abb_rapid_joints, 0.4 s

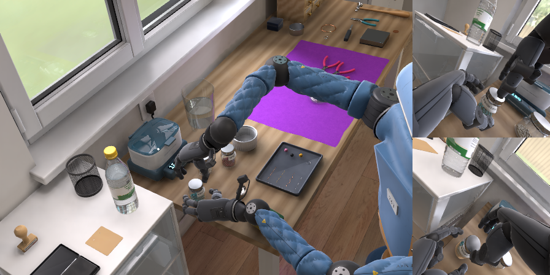R joints 117 48 -100 97 61 -84 86, 671 -315 856, 0 0 -100, 82 -57 0, 55, tips 17 12 123, 27 83 124, 6 83 124, -13 40 66. L joints 82 -14 -84 56 7 -34 137, 664 -286 793, 16 -88 -44, -98 -17 0, 65, tips 17 -6 123, 27 -88 125, 6 -87 125, -13 -40 67. Torso joints 175. Camera 735 634 1847, -9 -74 -66, -97 21 -10
T_ROB_R: MoveAbsJ [117.0,47.9,-100.3,96.9,60.8,-83.9,86.0], vmax, fine, tool0;
T_ROB_R: g_MoveTo 54.8;
T_ROB_R: Set_thumb [17.0,11.9,123.4];
T_ROB_R: Set_index [26.9,83.2,124.5];
T_ROB_R: Set_middle [5.6,83.3,124.3];
T_ROB_R: Set_ring [-13.1,39.9,66.2];
T_ROB_L: MoveAbsJ [81.5,-13.9,-84.4,56.3,7.4,-33.6,137.2], vmax, fine, tool0;
T_ROB_L: g_MoveTo 64.9;
T_ROB_L: Set_thumb [16.6,-6.2,123.5];
T_ROB_L: Set_index [27.3,-87.8,125.1];
T_ROB_L: Set_middle [5.6,-87.5,124.8];
T_ROB_L: Set_ring [-13.1,-40.2,66.7];
Set_torso [175.1];

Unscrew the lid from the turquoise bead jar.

T_ROB_R: MoveAbsJ [115.3,47.7,-103.0,97.5,58.8,-81.5,88.6], vmax, fine, tool0;
T_ROB_R: g_MoveTo 56.8;
T_ROB_R: Set_thumb [16.5,10.1,123.3];
T_ROB_R: Set_index [27.0,83.8,124.5];
T_ROB_R: Set_middle [5.6,83.3,124.8];
T_ROB_R: Set_ring [-13.3,40.1,65.9];
T_ROB_L: MoveAbsJ [80.5,-22.6,-83.8,41.3,5.5,-27.2,137.1], vmax, fine, tool0;
T_ROB_L: Set_thumb [16.5,-6.2,123.5];
T_ROB_L: Set_index [27.4,-87.6,125.1];
T_ROB_L: Set_middle [5.6,-88.1,124.8];
T_ROB_L: Set_ring [-13.2,-40.2,66.1];
